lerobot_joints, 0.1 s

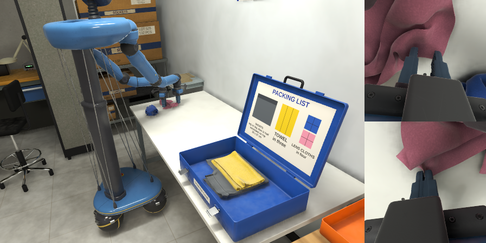R joints -5 33 51 1 -84 -162, 620 -170 34, 0 1 -100, 24 97 1, 2. L joints -34 32 51 -1 -83 -33, 522 -83 26, 0 1 -100, -93 -38 -1, 25. Torso joints 748. Base. Camera -1092 -1414 850, 73 52 -43, 55 -83 -7
{"right_j1.pos": -4.6, "right_j2.pos": 33.1, "right_j3.pos": 50.9, "right_j4.pos": 0.5, "right_j5.pos": -83.6, "right_j6.pos": -161.5, "right_grip.pos": 2, "left_j1.pos": -34.3, "left_j2.pos": 32.0, "left_j3.pos": 51.1, "left_j4.pos": -0.6, "left_j5.pos": -83.2, "left_j6.pos": -33.3, "left_grip.pos": 26, "t1.pos": 748.1, "forward.pos": 0.0, "left.pos": 0.0, "turn_left.pos": 0.0}

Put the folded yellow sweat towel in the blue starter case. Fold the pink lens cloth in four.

{"right_j1.pos": -4.7, "right_j2.pos": 33.1, "right_j3.pos": 50.7, "right_j4.pos": 0.5, "right_j5.pos": -83.6, "right_j6.pos": -161.5, "right_grip.pos": 1, "left_j1.pos": -35.6, "left_j2.pos": 30.6, "left_j3.pos": 53.5, "left_j4.pos": -0.6, "left_j5.pos": -84.3, "left_j6.pos": -32.0, "left_grip.pos": 34, "t1.pos": 748.1, "forward.pos": -0.1, "left.pos": 0.0, "turn_left.pos": 0.0}
